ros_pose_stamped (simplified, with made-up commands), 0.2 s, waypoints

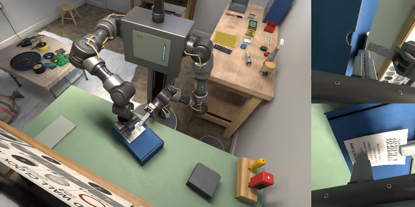R 522 56 102, 2 6 -100, -92 39 1, 0. L 444 86 94, 92 -28 -25, 24 -7 97, 0. Base. Camera 879 313 922, -58 -20 -79, -39 92 5
right_pose: {position: {x: 0.5222, y: 0.0556, z: 0.1016}, orientation: {x: -0.551, y: 0.834, z: 0.021, w: 0.026}}
right_gripper: {position: 0.0000}
left_pose: {position: {x: 0.4439, y: 0.0863, z: 0.0940}, orientation: {x: 0.635, y: 0.472, z: 0.362, w: 0.493}}
left_gripper: {position: 0.0000}
base: {forward: 0.0000, left: 0.0000, turn_left: 0.000}

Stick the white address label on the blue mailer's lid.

right_pose: {position: {x: 0.5218, y: 0.0555, z: 0.0923}, orientation: {x: -0.551, y: 0.834, z: 0.021, w: 0.028}}
right_gripper: {position: 0.0001}
left_pose: {position: {x: 0.4439, y: 0.0862, z: 0.0942}, orientation: {x: 0.635, y: 0.472, z: 0.362, w: 0.493}}
